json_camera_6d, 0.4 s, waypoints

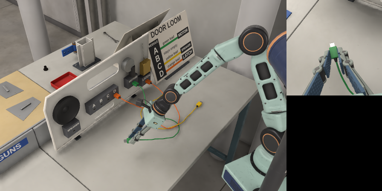R -43 181 1321, -56 67 48, -11 -64 76, 19. Base. Camera 1113, 0 -76 -65
{"arm": {"position": [-0.043, 0.181, 1.321], "rotation": [-0.818, -0.375, -0.436, -0.110, -0.641, 0.759], "gripper": 0.019}, "base": [0.000, 0.000, 0.000]}

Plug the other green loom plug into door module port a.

{"arm": {"position": [-0.107, 0.133, 1.339], "rotation": [-0.765, -0.630, -0.133, 0.374, -0.604, 0.704], "gripper": 0.000}, "base": [0.000, 0.000, 0.000]}
